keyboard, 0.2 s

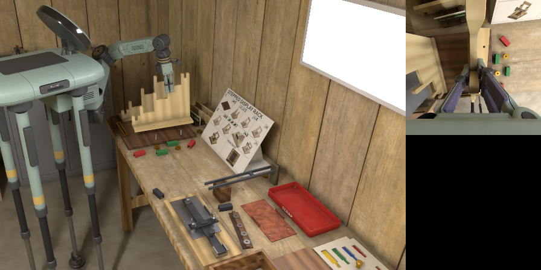R -146 788 1917, 14 99 4, 33 0 -94, 12. Base. Camera 1051, 2 48 88, 100 -4 0

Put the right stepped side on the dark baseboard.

> a3 f9 w12 q4 x12
